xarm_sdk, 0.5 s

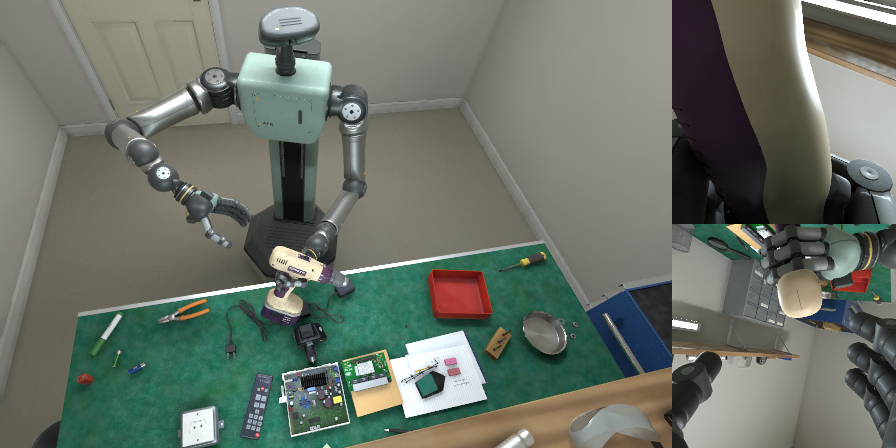R 618 -55 1191, 31 84 -45, -94 21 -26, 91, tips 0 -55 145, 23 53 147, 0 53 147, -23 53 147. L 710 95 1065, 86 -32 39, 32 94 7, 0, tips 0 -4 132, 23 -6 140, 0 -11 145, -23 -3 140. Camera 1168 194 2083, -56 3 -83, -8 99 9
right.set_servo_cartesian([618.0, -55.4, 1191.0, -149.6, 58.6, -75.8])
right.set_gripper_position(614)
right.move_thumb(0.0, -55.3, 144.9)
right.move_index(23.0, 53.4, 146.8)
right.move_middle(0.0, 53.4, 146.8)
right.move_ring(-23.0, 53.4, 146.8)
left.set_servo_cartesian([709.7, 94.6, 1064.7, 9.9, 66.6, -9.7])
left.set_gripper_position(0)
left.move_thumb(0.0, -4.1, 131.9)
left.move_index(23.0, -5.7, 140.0)
left.move_middle(0.0, -11.3, 144.6)
left.move_ring(-23.0, -3.1, 140.1)

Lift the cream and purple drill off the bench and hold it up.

right.set_servo_cartesian([642.7, 1.7, 1168.8, -144.4, 45.7, -73.6])
right.set_gripper_position(617)
right.move_thumb(0.0, -55.7, 144.8)
right.move_index(23.0, 53.8, 146.8)
right.move_middle(0.0, 53.8, 146.8)
right.move_ring(-23.0, 53.8, 146.8)
left.set_servo_cartesian([711.0, 87.8, 1069.6, 18.3, 66.1, -3.3])
left.move_thumb(0.0, -22.0, 119.6)
left.move_index(23.0, 4.0, 136.5)
left.move_middle(0.0, 9.3, 134.1)
left.move_ring(-23.0, 9.9, 134.5)
